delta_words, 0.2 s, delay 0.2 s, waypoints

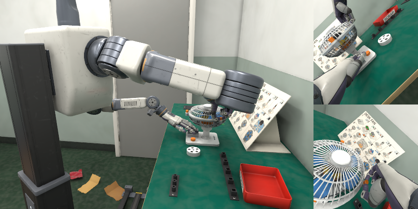R 287 346 890, 7 100 3, 93 -8 36, 2, tips 16 34 105, 18 58 107, 6 45 63, -10 43 56, -22 41 51. L 105 483 1025, 18 98 -5, -92 19 35, 30, tips 56 -104 74, 27 -143 98, 4 -154 101, -18 -144 98, -40 -122 85. Base. Camera 1356, 0 29 96, 100 1 0

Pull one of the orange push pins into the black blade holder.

R right 2 away 1 cw 1 close 2t504513494i503485492m500500500r500500500l501500501 L left 8 down 22 away 3 tipaway 1 tipleft 6 close 15t500500500i500507507m501526521r501505505l500499500 B500500500
